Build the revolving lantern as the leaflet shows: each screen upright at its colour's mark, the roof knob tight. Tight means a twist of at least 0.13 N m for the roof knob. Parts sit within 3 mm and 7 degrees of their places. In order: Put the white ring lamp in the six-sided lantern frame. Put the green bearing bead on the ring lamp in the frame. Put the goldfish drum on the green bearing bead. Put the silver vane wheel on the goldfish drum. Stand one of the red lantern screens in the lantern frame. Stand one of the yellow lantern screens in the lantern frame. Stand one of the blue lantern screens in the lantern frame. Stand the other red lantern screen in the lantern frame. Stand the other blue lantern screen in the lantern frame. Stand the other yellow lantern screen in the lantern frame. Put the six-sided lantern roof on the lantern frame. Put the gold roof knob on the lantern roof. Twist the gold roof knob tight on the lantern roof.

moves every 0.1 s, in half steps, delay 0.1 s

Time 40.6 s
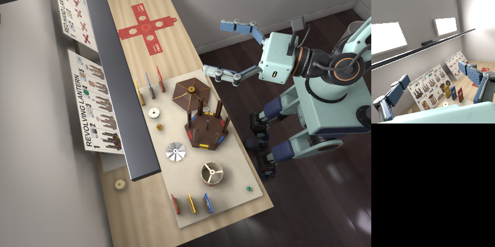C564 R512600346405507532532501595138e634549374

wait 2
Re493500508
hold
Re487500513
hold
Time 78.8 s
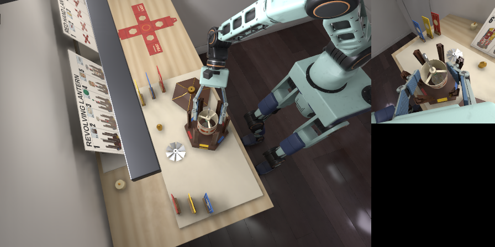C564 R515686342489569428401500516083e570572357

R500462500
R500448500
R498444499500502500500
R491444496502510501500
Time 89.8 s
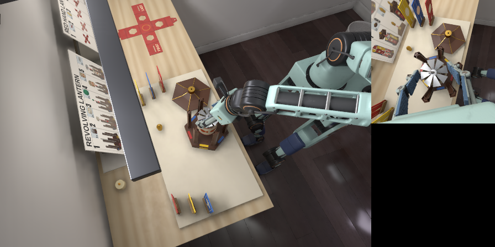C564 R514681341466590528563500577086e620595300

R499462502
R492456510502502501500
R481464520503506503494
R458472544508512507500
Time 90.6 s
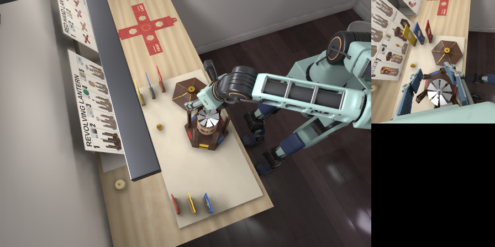C564 R502670354464584539573499569063e610599299

R423504583521526517473
R423508583522526515500
R424510581520526515500
R426514580519524512500
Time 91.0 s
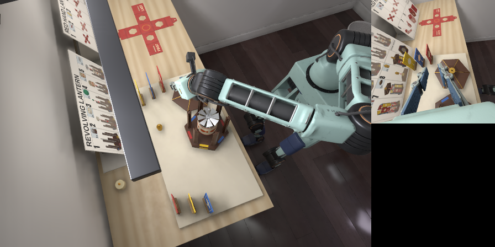C564 R485671372465573559585499552027e591616299

R426518580520522510500
R437524569516516509500
R452524554510510506500
R471518534
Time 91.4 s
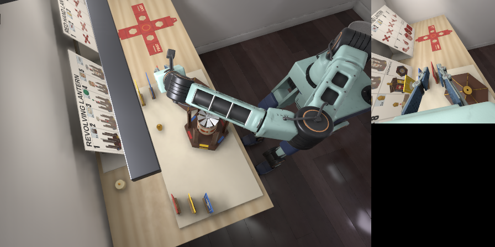C564 R469676389472562573593499537026e572633308

R485514516501500503500
R495508502
R498504499
hold
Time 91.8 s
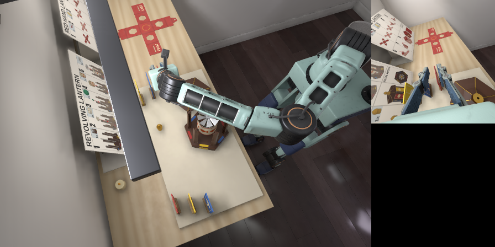C564 R465679394472560575594500535026e567637311

hold
hold
R500512506
R499524513
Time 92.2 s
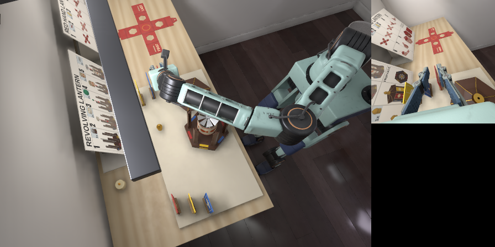C564 R465679394472560575594500535026e567637311

R498532514
R499530508502498501500
R500522504
R499514502
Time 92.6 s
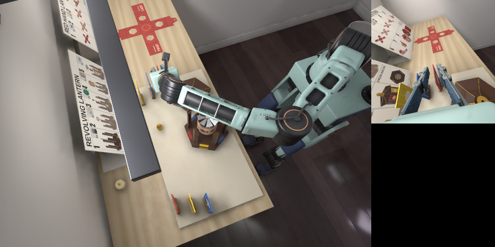C564 R465686396472559575593500536026e567640312

R498506499
R500504500
hold
R500500500
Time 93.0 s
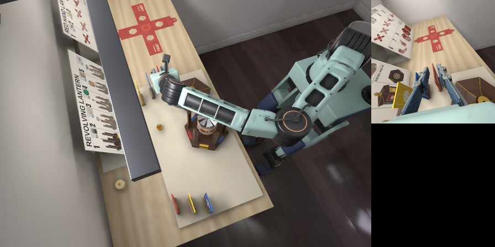C564 R465687397471559575593500536026e567642312

R500500500500500500474
hold
R500500500
hold
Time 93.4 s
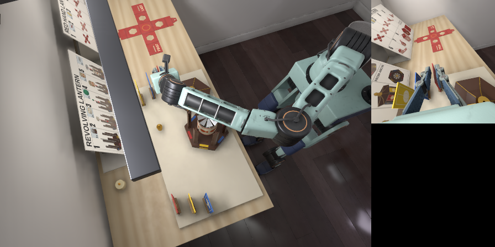C564 R465687397471559575593500536009e567642312

hold
hold
hold
hold
R500482500
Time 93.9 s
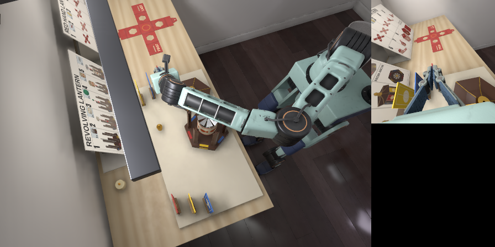C564 R465687397471559575593500536002e567642312

R501460498
R504436495
R510422491
R527410481
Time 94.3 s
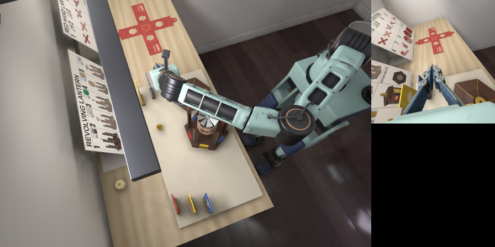C564 R465679396471559575593500536002e567637311

R543410470
R556420458501502498500
R563432450
R572444445
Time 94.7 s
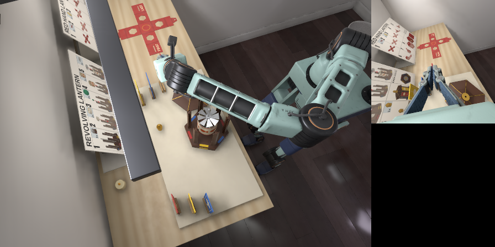C564 R473660390471560575593500536002e575627306

R576452440
R579460439
R581466438
R582474436
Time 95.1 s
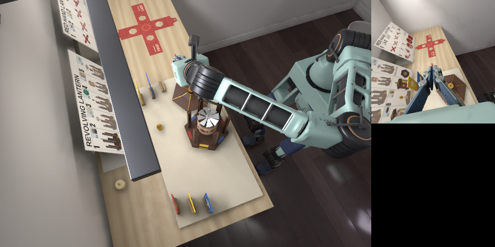C564 R490649377471559575593500536002e592623297

R585478435e589496473
R585484435
R585488433
R585494433
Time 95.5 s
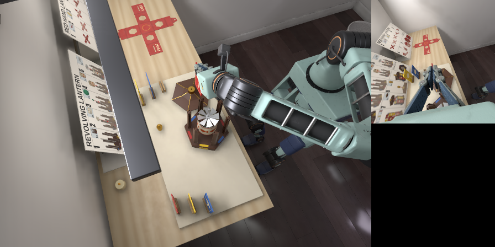C564 R508644363471559575593500536002e612622291

R585500435
R572506445
R557512456
R533514472
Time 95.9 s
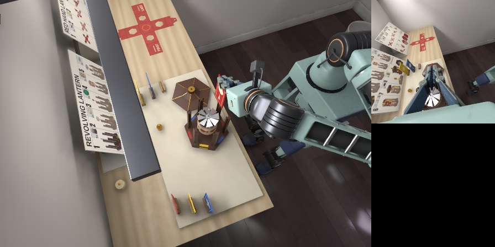C564 R526643350471559575593500536002e630626289

R514512486
R506508496
R503504499
hold
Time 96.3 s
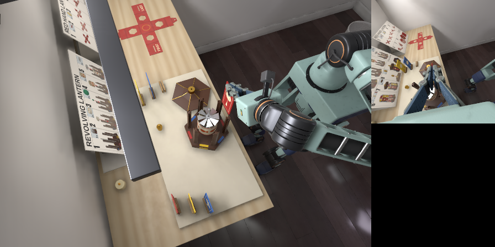C564 R531646346472559576594499535002e635629289

R498502499
hold
hold
hold
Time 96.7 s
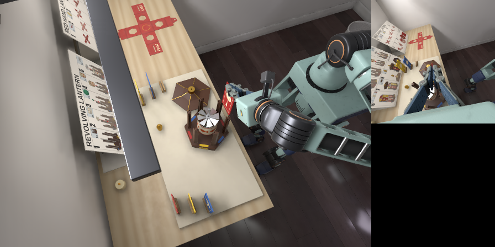C564 R531646346472559576594499535002e635629289

R496502498
R494506498
R494508498
R498506499
R500506500
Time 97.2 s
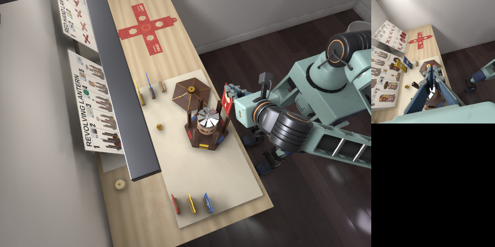C564 R530647346472559576594499535002e634629289

R500510500
R500510500
R500508500
hold
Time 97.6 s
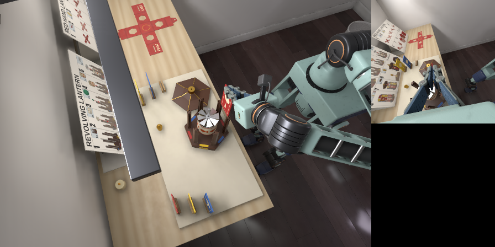C564 R530649346472559576594499535002e634630289

hold
hold
R500512500
R500526500
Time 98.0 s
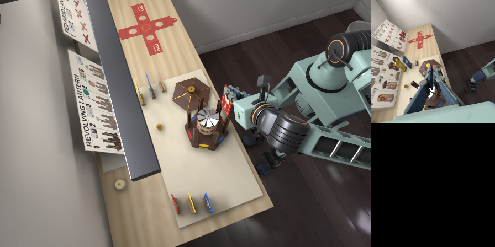C564 R530650346472559576594499535002e634631289

R501536498
R501538498
R500540500
R500546500
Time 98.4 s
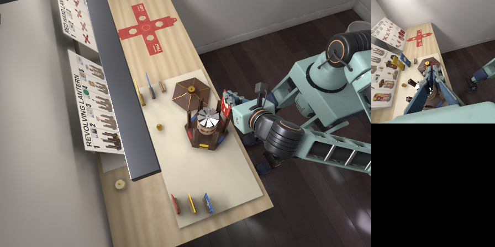C564 R530657346472559576594499535002e635635289

R500550500
R500552500
R500552500
R501552498
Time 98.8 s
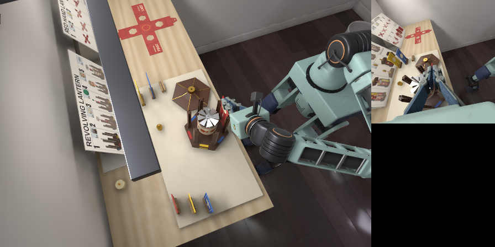C564 R530668346472559576594499535002e636640289

R499550497
R499544497497498501500
R498530499
R501518498
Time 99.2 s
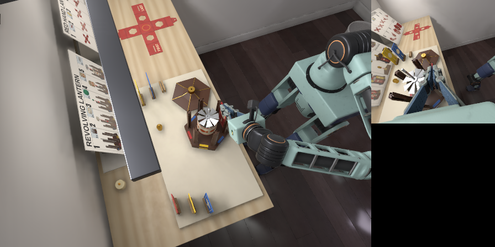C564 R530679346471559575593500536002e637646289

hold
R500504500501500498510
R498502499501500498507
hold
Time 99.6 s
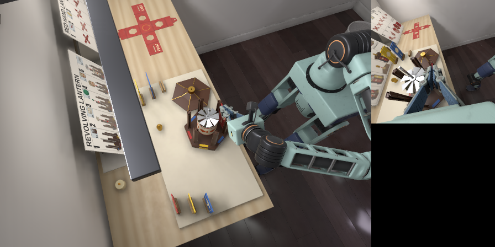C564 R530680346472559576593499536006e637647289

hold
hold
hold
R502480501
R499460502
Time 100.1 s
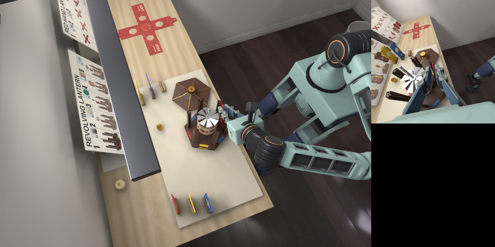C564 R530680346472559576593499536013e637647289

R490444504
R475432509498502499500
R447438519496502498500
R419454530496500498504
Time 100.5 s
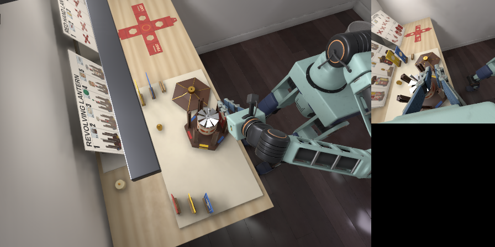C564 R527669347472560575594499535013e633640288

R402470534496500500500
R397484536496500500505
R397498536496498498500
R397506536496498498503
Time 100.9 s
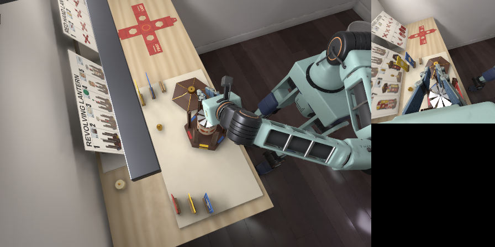C564 R508661354474563573594499534020e612631290

R397510536496498500500
R394514537496498500500
R395520535494498500500
R397522536494498500503
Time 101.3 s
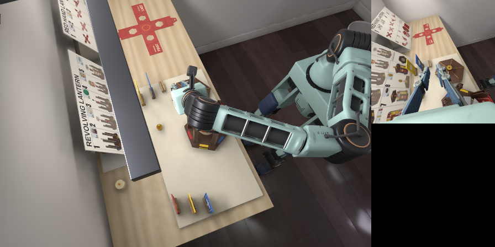C564 R485663361475565571594498534023e589629298

R397526536496498500500
R397530536496498500500
R399536535496498500500
R404538534496498500500
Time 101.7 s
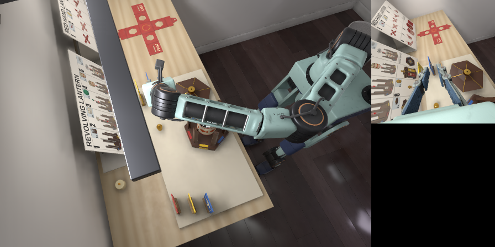C564 R463668369476568569594498534026e567629313

R417540529496498500500
R439538523
R462530513
R481520505
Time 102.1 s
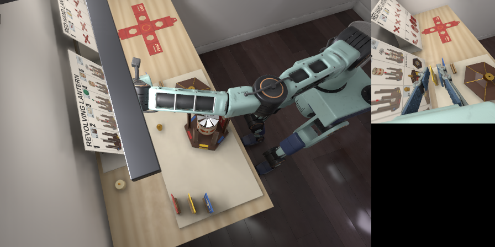C564 R446676376477570568594498534026e550633333

R494512500
R498506499
R498504499
hold
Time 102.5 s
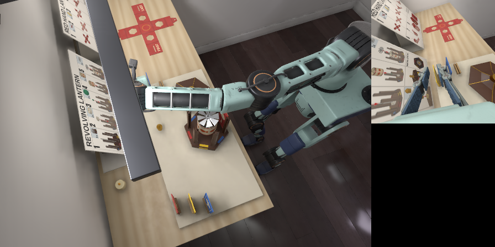C564 R444678377476570567594499534026e548634337

hold
hold
R498512504500498500500
R495526507497498501500
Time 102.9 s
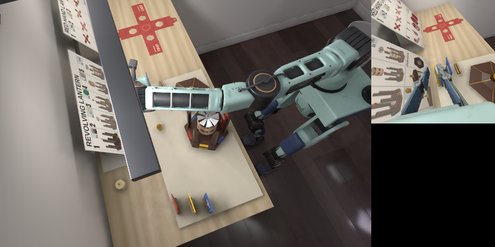C564 R443679377476570567594499535026e548634337

R495534507
R498530506
R499522502500498500500
R500514500
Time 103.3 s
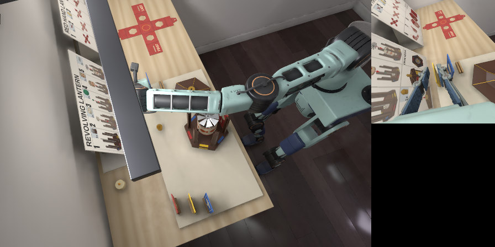C564 R443686378475571566594500535026e548637337

hold
R500502500
R500502500500500500474
hold
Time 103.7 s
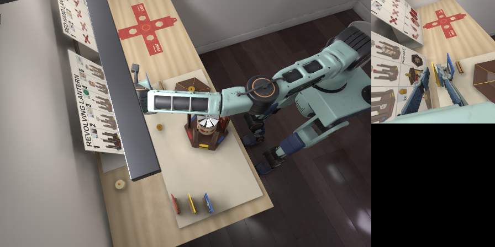C564 R443687378475571566593500536026e548638336

hold
hold
hold
hold
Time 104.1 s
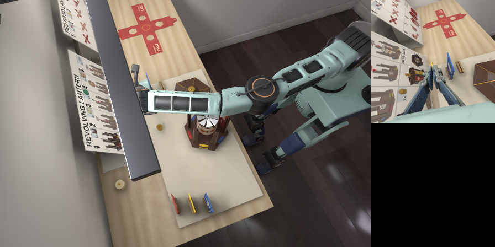C564 R443687378475571566593500536002e548638336

hold
hold
R498482499
R501462498
R506440496499494502500
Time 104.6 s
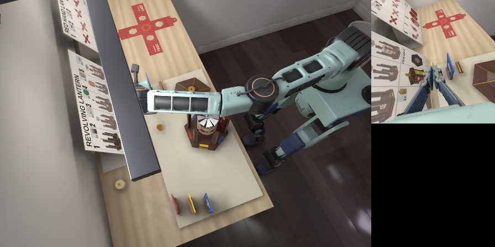C564 R443686378475571566593499536002e548637336

R513428490500486500500
R529420475500480500500
R544420466500476500500
R559428457502472501500
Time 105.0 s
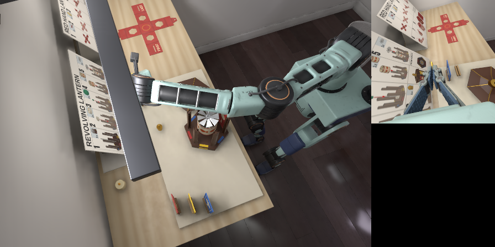C564 R446671376468571563589500545002e555628326

R565436451503470499500
R571444447503468499500
R574450446501468498500
R575456444501468498500
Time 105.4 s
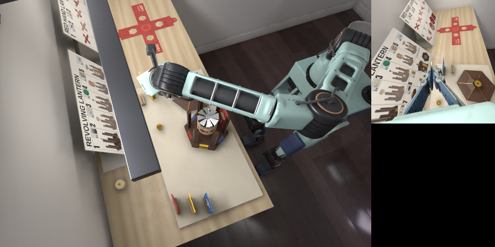C564 R459657365454571554576500565002e577615308

R575460444501466498500
R577466443501466498500
R577470443501468498500
R578474441499468497500
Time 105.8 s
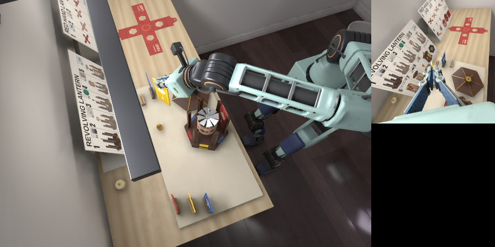C564 R476647353442571540556500583002e601600301

R581476440499468497500
R581482440500468500500e607442529
R580486437500470500500e605450534
R581494438499472497500
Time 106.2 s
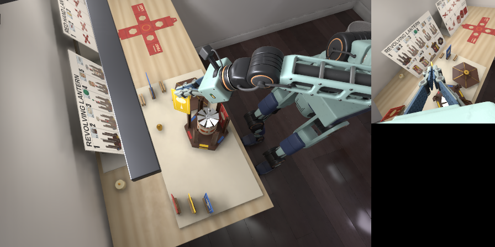C564 R494642340433571524534500594002e626587305

R576502440499476497500
R560512453501484498500
R541520467501492498500
R520520482
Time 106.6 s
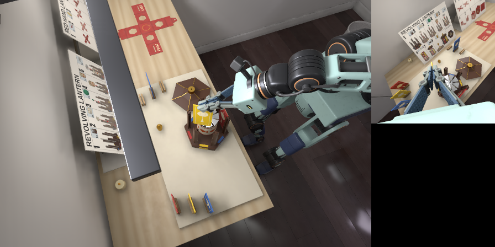C564 R510642328430571512516500599002e646581311

R507516492
R503510497
hold
hold
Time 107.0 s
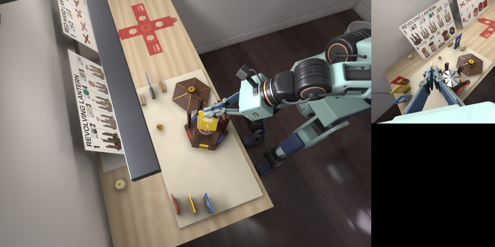C564 R513646325431571511515500599002e648583311

hold
R498500499
hold
hold
hold
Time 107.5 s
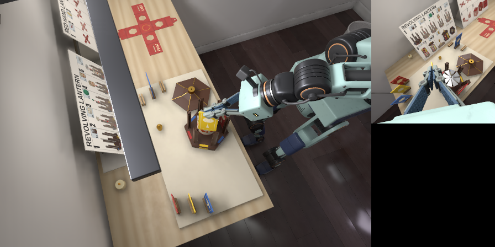C564 R513646325431571511515500599002e648583311

R496502498
R491506496
R493508497
R498510499
R500510500
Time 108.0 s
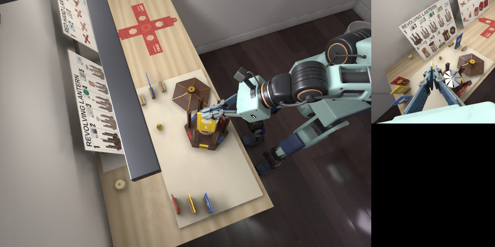C564 R512647324431571511516500599002e647583310

R500510500
R500508500
R500506500
hold
